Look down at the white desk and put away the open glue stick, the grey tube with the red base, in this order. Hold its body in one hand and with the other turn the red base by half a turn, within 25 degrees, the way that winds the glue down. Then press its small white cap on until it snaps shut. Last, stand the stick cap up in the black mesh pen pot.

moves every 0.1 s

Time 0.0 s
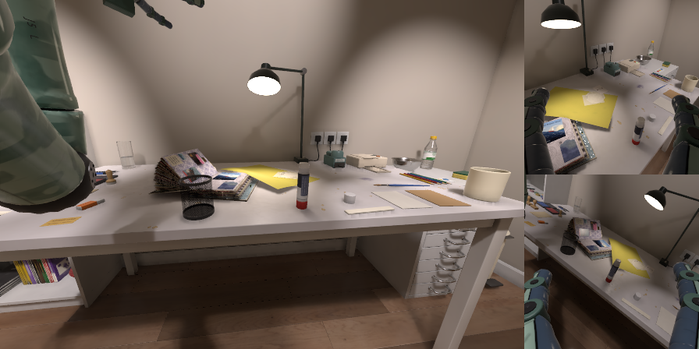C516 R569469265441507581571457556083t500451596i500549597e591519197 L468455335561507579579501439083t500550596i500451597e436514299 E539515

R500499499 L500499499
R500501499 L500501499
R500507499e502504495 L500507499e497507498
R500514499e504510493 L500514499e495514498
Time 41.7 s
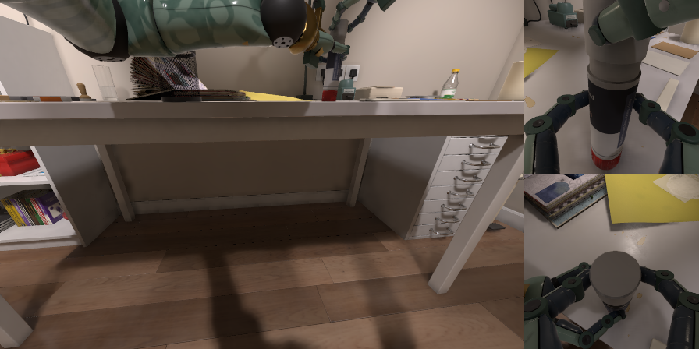C524 R539467358449555566579499562027t500484594i500521594e563472274 L539479358570515570570500429025t500518596i500482596e446476322 E539523

R501507500t500534477
R501507500 Li500522491
R501508500t500535473i500454457
R501509500
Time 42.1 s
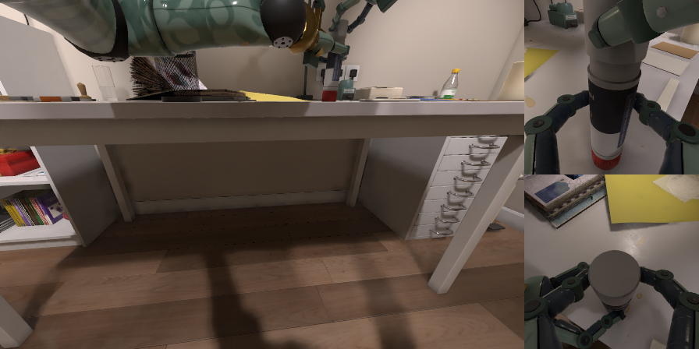C523 R539467359449555566579499562027t500483593i500521593e563473274 L539479358570515570570500429025t500518596i500482596e446476322 E539523

R501509500
R501509500 Lt500486495i500521491
Li500521492
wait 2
R501508500497501502500
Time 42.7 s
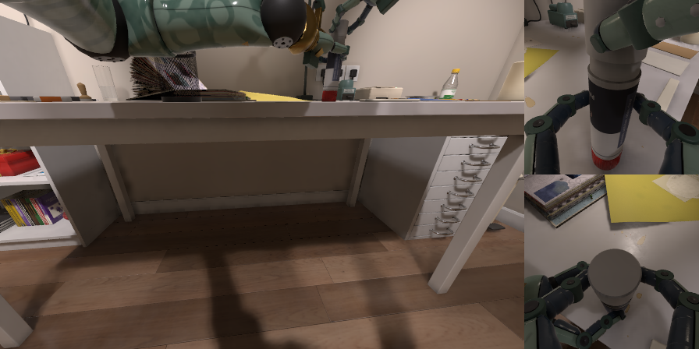C523 R539467359449555566579499562027t500483593i500521593e563473274 L539479358570515570570500429025t500518596i500482596e446476322 E539523

R501508500496501503500
R501508500497500503500
hold
R500507499501500497500
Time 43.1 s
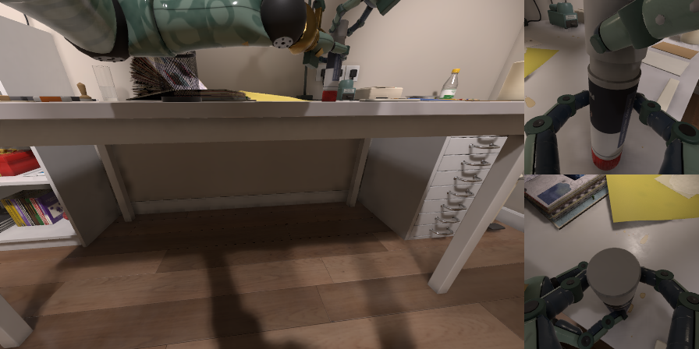C523 R539468359447555565579503562027t500483593i500521593e562472274 L539479358570515570570500429025t500518596i500482596e446476322 E539523

R500507499504501492500
R500508499504501493500
hold
R502507500498500501500t500534475
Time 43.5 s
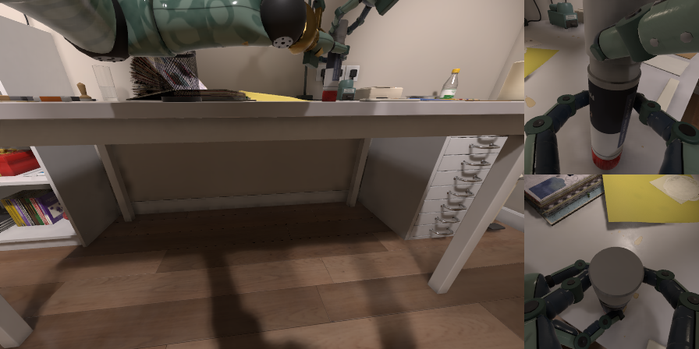C523 R539468359452555568579494561027t500484593i500521593e563475274 L539479358570515570570500429025t500518596i500482596e446476322 E539523

R502507500496500504500
hold
R501507500 Lt500486496i500520492
hold
hold
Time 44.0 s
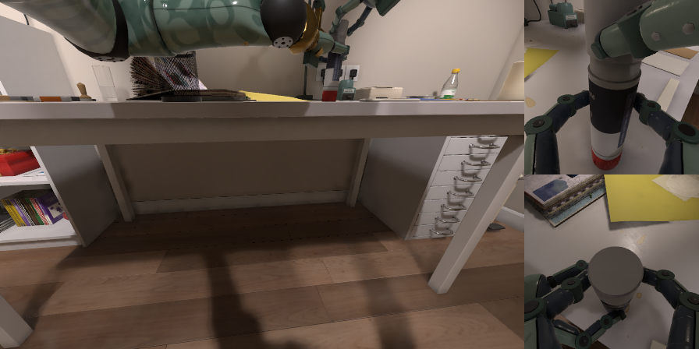C524 R539468359449555566579498562027t500483593i500521593e563474274 L539479358570515570570500429026t500519596i500482596e446476322 E539523

R501505499 Lt500487496i500519493
R500503499 Lt500488496i500517494
R500502498 Lt500489497i500516495
R500502498 Li500515495
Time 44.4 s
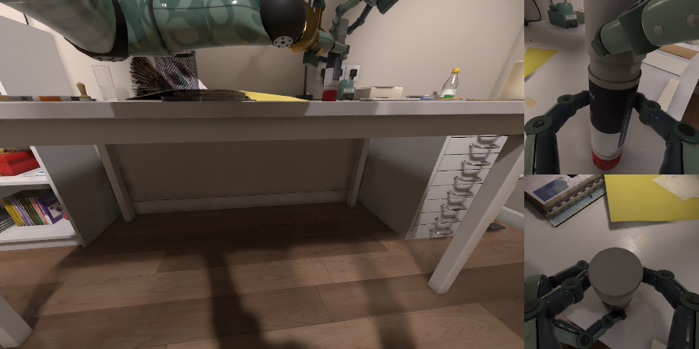C524 R539468358449555566579499561027t500484593i500521593e563473274 L539479358570515569570500429026t500519597i500482596e446475322 E539523

R500502498 Lt500490497
Li500514495
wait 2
R500499498500500500500
hold
